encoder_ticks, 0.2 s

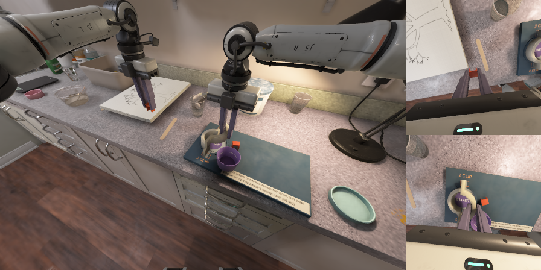R joints 109 22 -101 87 -72 88 -88, 482 -80 94, 0 0 -100, -48 -88 0, 16. L joints 107 20 -103 49 -74 96 1, 606 207 125, 0 0 -100, -46 -89 0, 24. Torso joints 352. Base. Head 0 45. Camera 151 0 413, 71 0 -71, 0 -100 0
3290,2296,900,3038,1228,3046,1042,16,3266,2278,881,2611,1210,3138,2057,24,352,0,0,2048,2047,2560

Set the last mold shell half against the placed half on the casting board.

3278,2298,895,3046,1217,3033,1041,0,3266,2279,881,2611,1210,3138,2057,0,352,0,0,2048,2047,2560
